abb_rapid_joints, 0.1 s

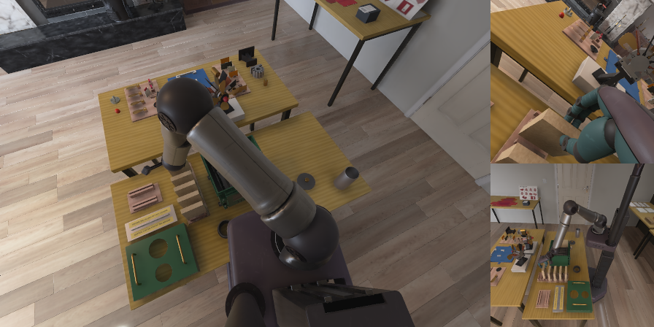R joints -44 61 4 95 59 -23 -38, 476 388 179, 4 1 -100, 94 34 4, 14, tips 16 31 124, 23 60 125, 6 60 126, -10 40 59, -21 40 53. Torso joints 835. Base. Camera 6 148 981, 46 -7 -88, -14 -99 0
MoveAbsJ [-43.9,61.0,4.5,94.7,58.5,-23.3,-37.9], vmax, fine, tool0;
g_MoveTo 13.9;
Set_thumb [15.8,31.1,124.1];
Set_index [23.1,60.4,125.1];
Set_middle [6.4,59.6,126.0];
Set_ring [-9.8,40.1,58.8];
Set_little [-21.4,39.8,53.4];
Set_torso [835.4];
Set_base [0.0,0.0,0.0];

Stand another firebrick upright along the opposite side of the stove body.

MoveAbsJ [-36.8,56.8,10.6,103.8,36.8,-31.9,-27.9], vmax, fine, tool0;
g_MoveTo 0.5;
Set_thumb [17.3,50.8,117.2];
Set_index [22.5,50.6,122.4];
Set_middle [5.6,48.1,120.9];
Set_ring [-9.9,41.0,57.4];
Set_little [-21.2,40.6,52.4];
Set_base [0.0,-0.1,0.0];
